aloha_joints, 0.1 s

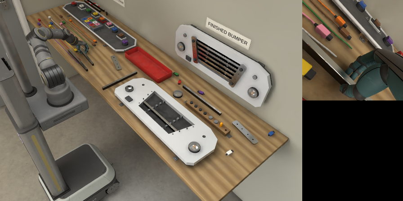R joints -87 63 -45 77 7 35 67, 418 424 21, -1 0 -100, 100 -8 -1, 18, tips 13 23 104, 20 55 105, 6 53 106. Torso joints 572. Base. Camera -227 -1181 1162, 44 56 -70, 78 -62 0
[-1.518, 1.099, -0.779, 1.344, 0.127, 0.619, 1.163, 0.23, 0.013, 0.023, 0.104, 0.020, 0.055, 0.105, 0.006, 0.053, 0.106, 0.572, 0.000, 0.000, 0.000]

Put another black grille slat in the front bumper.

[-1.519, 1.099, -0.779, 1.345, 0.128, 0.619, 1.163, 0.14, 0.013, 0.027, 0.104, 0.020, 0.051, 0.105, 0.006, 0.047, 0.105, 0.572, 0.000, 0.000, 0.000]
